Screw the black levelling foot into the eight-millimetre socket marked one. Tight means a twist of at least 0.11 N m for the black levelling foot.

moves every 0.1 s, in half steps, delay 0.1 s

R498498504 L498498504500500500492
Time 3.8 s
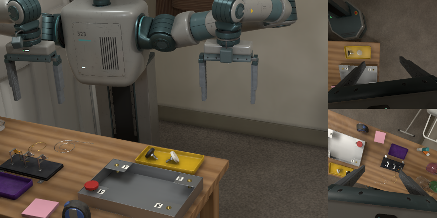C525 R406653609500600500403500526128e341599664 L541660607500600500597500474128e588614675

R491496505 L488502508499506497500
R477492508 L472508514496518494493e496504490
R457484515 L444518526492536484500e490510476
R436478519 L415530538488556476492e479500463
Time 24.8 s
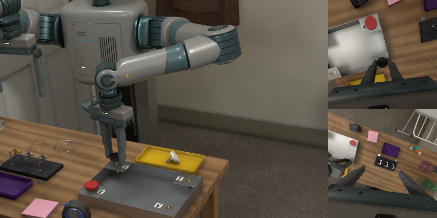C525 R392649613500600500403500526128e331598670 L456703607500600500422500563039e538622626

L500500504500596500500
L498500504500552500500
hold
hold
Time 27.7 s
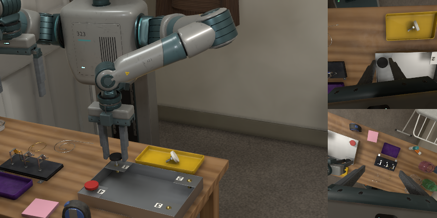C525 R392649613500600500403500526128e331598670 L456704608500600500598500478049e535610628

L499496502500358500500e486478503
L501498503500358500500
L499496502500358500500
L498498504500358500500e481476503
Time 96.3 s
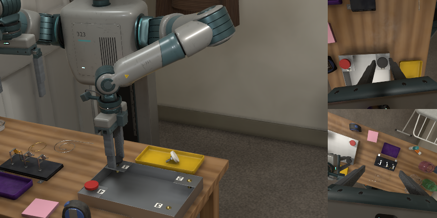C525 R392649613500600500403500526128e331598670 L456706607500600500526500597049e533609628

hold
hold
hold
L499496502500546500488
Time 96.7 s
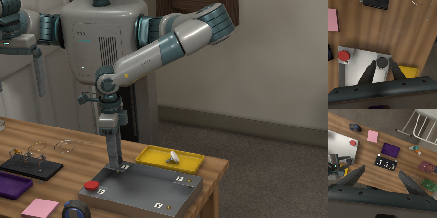C525 R392649613500600500403500526128e331598670 L456707607500600500512500599049e533607628

L501496503500592500500e506516496
L501498503500628500500
L501498503500640500500
L501498503500642500500e507524494
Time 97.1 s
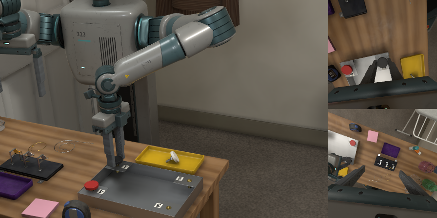C525 R392649613500600500403500526128e331598670 L456706607500600500559500581039e534609628

L499498502500644500500
L499498502500644500500e502518494
L499498502500644500500
L499498502500642500500
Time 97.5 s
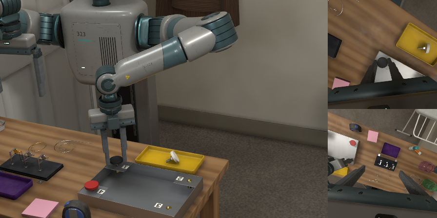C525 R392649613500600500403500526128e331598670 L456706608500600500599500511039e535613627

L499498502498642499500e502516496
L499498502498644499500
L499498502498644499500
L499498502500644500500e502518496
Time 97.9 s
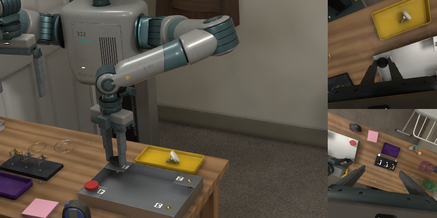C525 R392649613500600500403500526128e331598670 L456706607500600500575500434039e536616627

L499498502500642500500
L499498502500642500500
L499498502498644499500e500516496
L498498504498644499500
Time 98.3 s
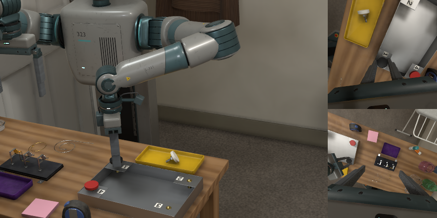C525 R392649613500600500403500526128e331598670 L456707607500600500502500400039e537619626

L498498504498644499500
L498498504500642500500e497512497
L498498504500644500500
L498498504500644500500
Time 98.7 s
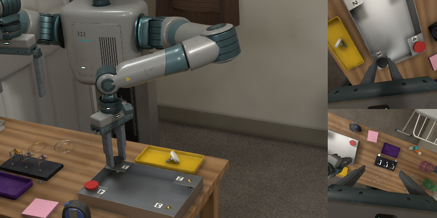C525 R392649613500600500403500526128e331598670 L456707607500600500427500432039e538621626

L498498504500644500500e502516496
L498498504500642500500
L498498504500642500500e497510497
L498498504500644500500
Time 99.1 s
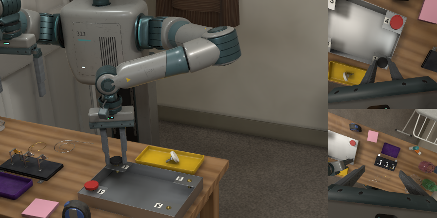C525 R392649613500600500403500526128e331598670 L456707607500600500400500508039e538623626

L500498504500644500500
L500498504500644500500e499512497
L500498504498636499500
L500498504498596499500
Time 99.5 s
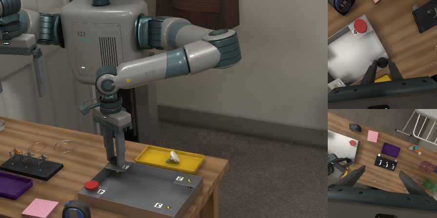C525 R392649613500600500403500526128e331598670 L456707607500600500439500579039e539625625

L500498504500552500500
hold
hold
hold
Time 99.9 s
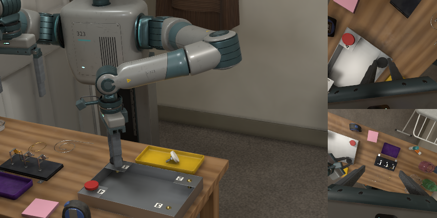C525 R392649613500600500403500526128e331598670 L456707607499600500468500595039e539626625

hold
L501498503500452500510
L501498503500406500500e494492500
L501498503500370500500
L499498502500360500500
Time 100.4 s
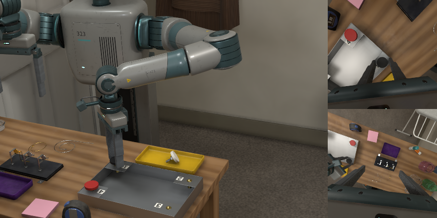C525 R392649613500600500403500526128e331598670 L456707607499600499449500586049e539626625

L497498501500358500500e490488498
L499498502500358500500
L499498502500356500500
L498498504500356500500e494488500
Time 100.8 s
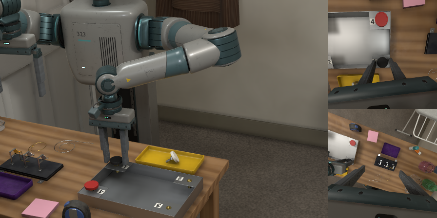C525 R392649613500600500403500526128e331598670 L456707607500600499402500521049e538623626

L499498502500356500500
L499496502500358500500
L499496502500358500500e496488500
L499498502499358502500
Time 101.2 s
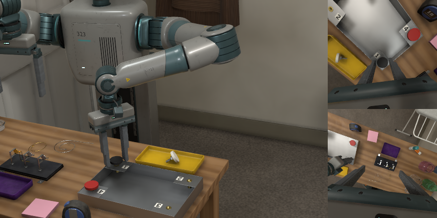C525 R392649613500600500403500526128e331598670 L456707607500600500419500442049e538622626

L499498502500356500500e494488500
L499498502500356500500
L499496502500356500500e489484500
L499498502500358500500
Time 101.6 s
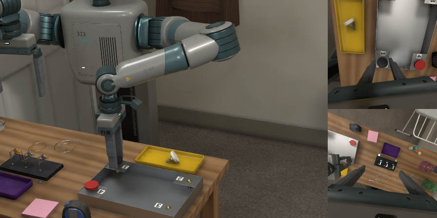C525 R392649613500600500403500526128e331598670 L456707607500600500488500401049e537620626

L499498502500358500500
L498498504500358500500e494488500
L501498503500356500500
L501498503500356500500e493482501
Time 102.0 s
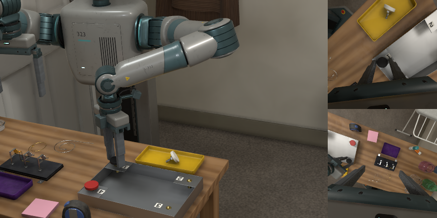C525 R392649613500600500403500526128e331598670 L456707607500600500565500424049e536617626

L498498504499356502500
L498498504499356502500e490482502
L499498502500358500500
L499498502500358500500e487480501
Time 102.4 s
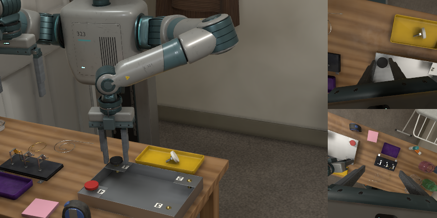C525 R392649613500600500403500526128e331598670 L456707608500600500600500498049e536614627

L499498502500358500500
L499496502499356502500
L499498502499356502500e490482502
L499498502499364502500
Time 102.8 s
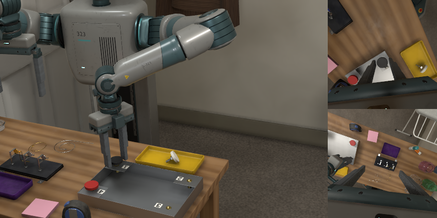C525 R392649613500600500403500526128e331598670 L456707607500600500569500573049e534611627

L499498502500404500500
L499496502500448500500
hold
hold
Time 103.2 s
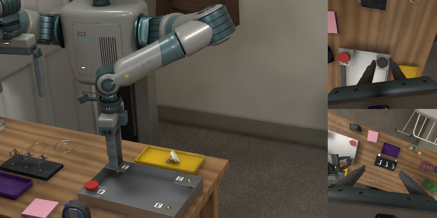C525 R392649613500600500403500526128e331598670 L456707607500600500514500599049e533608628

hold
hold
L498498504500546500488
L498500504500594500500e502516494
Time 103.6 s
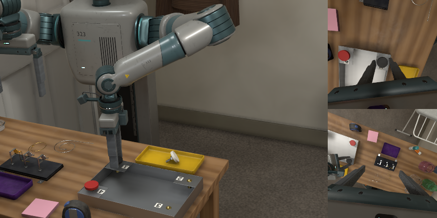C525 R392649613500600500403500526128e331598670 L456707607500600500513500599049e533608628

L499500502500630500500
L499500502500640500500
L499500502500644500500e502522494
L499500502500644500500
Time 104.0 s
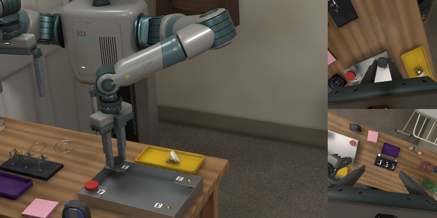C525 R392649613500600500403500526128e331598670 L456707607500600500574500567039e535611627

L499500502500644500500
L499500502500644500500e502522494
L499500502500644500500
L499500502498644499500
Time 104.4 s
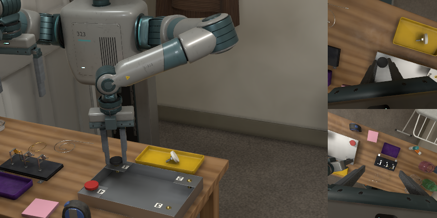C525 R392649613500600500403500526128e331598670 L456707607500600500600500490039e536614627

L499500502498644499500e500516496
L499500502498644499500
L499500502500644500500
L499500502500644500500e500518496
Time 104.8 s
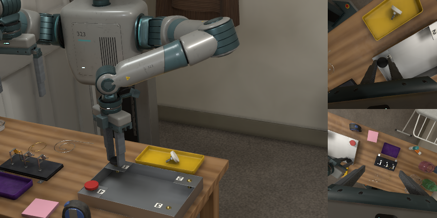C525 R392649613500600500403500526128e331598670 L456707607500600500559500420039e537617626

L499500502500644500500
L499500502498644499500
L499500502498644499500e500516496
L499500502498644499500
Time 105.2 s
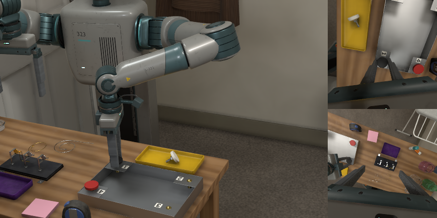C525 R392649613500600500403500526128e331598670 L456707607500600500480500402039e537620626

L499500502500644500500
L498500504500642500500e497512497
L498500504500642500500
L498500504500644500500
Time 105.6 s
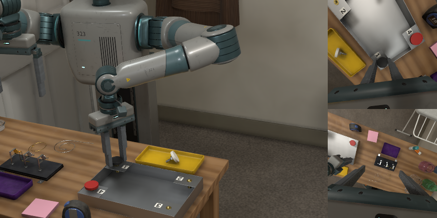C525 R392649613500600500403500526128e331598670 L456707607500600500414500449039e538622626

L498500504500644500500e497512497
L498500504500644500500
L498500504500644500500
L499500502500644500500e497514497
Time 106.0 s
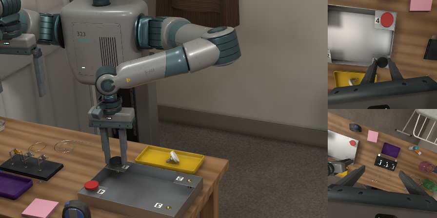C525 R392649613500600500403500526128e331598670 L456707607500600500404500530039e538623625

L499500502500644500500
L499500502500636500500
L499500502500596500500
L499500502500552500500
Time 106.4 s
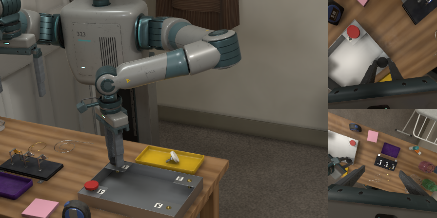C525 R392649613500600500403500526128e331598670 L456707607500600500456500590039e538626625

hold
hold
hold
hold
L499500502500452500510e498494499
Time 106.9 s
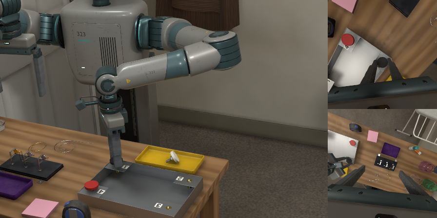C525 R392649613500600500403500526128e331598670 L456707607500600500469500595039e539627625

L499500502500406500500
L499500502500370500500e494488500
L498498504500358500500
L498496504498356499500
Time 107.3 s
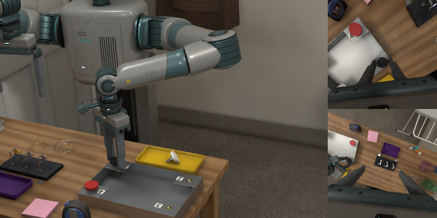C525 R392649613500600500403500526128e331598670 L456707607500600500434500575049e538626625

L498496504498356499500e496486500
L499496502500358500500
L499498502500356500500
L499498502500356500500e494490500
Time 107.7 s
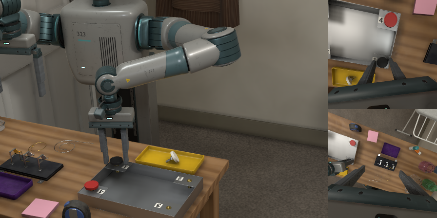C525 R392649613500600500403500526128e331598670 L456707608500600500400500501049e538623626

L501498503500356500500
L499498502500358500500
L499498502500356500500e494488500
L499498502500356500500
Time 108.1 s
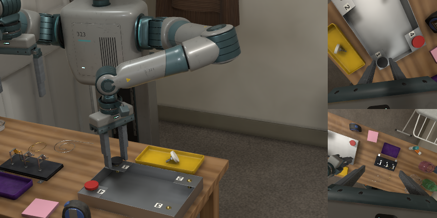C525 R392649613500600500403500526128e331598670 L456707608500600500432500427049e538622626

L499498502500356500500
L499498502500356500500e496488500
L499498502500358500500
L499498502500356500500e491482501
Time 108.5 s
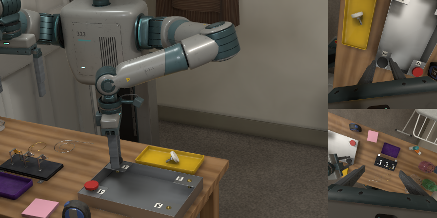C525 R392649613500600500403500526128e331598670 L456707608500600500509500400049e537620626

L499498502500356500500
L499498502500356500500
L499498502500358500500e491486501
L499496502500358500500
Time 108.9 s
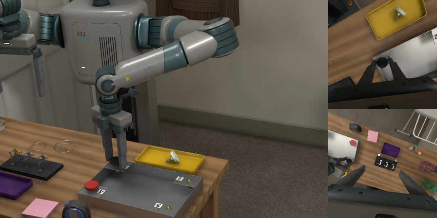C525 R392649613500600500403500526128e331598670 L456707607500600500580500440049e536617626

L499496502500356500500e488478502
L500498504500356500500
L498498504499356502500
L500500504499356502500e493486501
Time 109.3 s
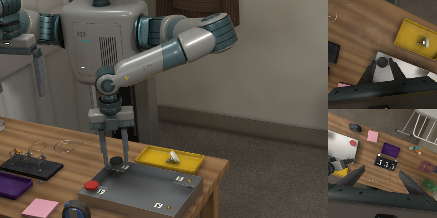C525 R392649613500600500403500526128e331598670 L456707607500600500598500519049e535613627

L499498502500356500500
L499498502500356500500e488480502
L499496502500364500500
L499498502500404500500
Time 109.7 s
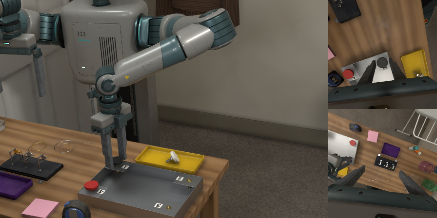C525 R392649613500600500403500526128e331598670 L456707608500600500551500586049e534611627

L499496502499448502500
hold
hold
hold
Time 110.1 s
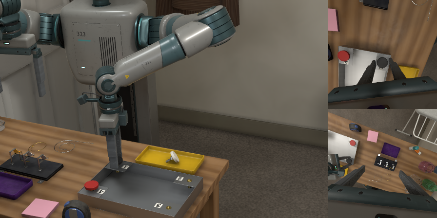C525 R392649613500600500403500526128e331598670 L456707607500600500511500599049e534609628

hold
L499500502501548498488e495506496
L499500502501594498500
L499500502501630498500
